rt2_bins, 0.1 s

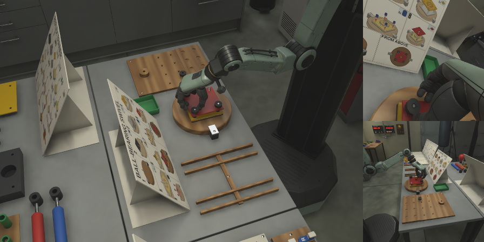R 544 -237 74, 0 1 -100, 50 -87 -1, 31, tips 18 30 149, 31 80 150, 8 80 149, -13 49 80. Base. Camera 1275 383 1071, -49 -45 -75, -67 75 -2

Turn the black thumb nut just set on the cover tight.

0 135 138 128 128 128 128 186 128 128 128 128 128 128 128 128 128 128 128 128 128 128 128
